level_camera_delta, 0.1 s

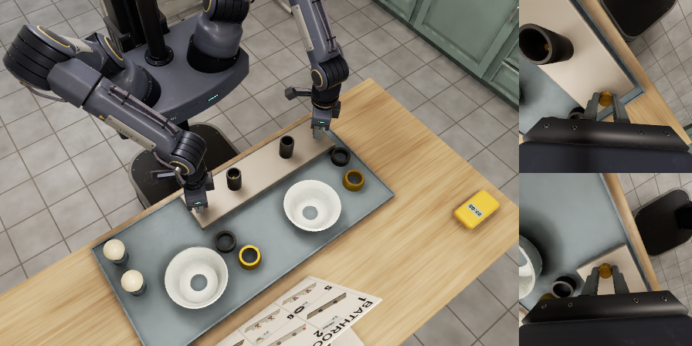R -140 951 481, 0 100 -1, -22 1 98, 24. L 173 951 709, 0 100 -1, 15 1 99, 24. Base. Camera 1006, 1 86 51, 100 -1 0

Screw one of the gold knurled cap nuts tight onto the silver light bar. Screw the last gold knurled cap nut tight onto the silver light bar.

R500500502501559501490 L499501503501558501492 B500500500
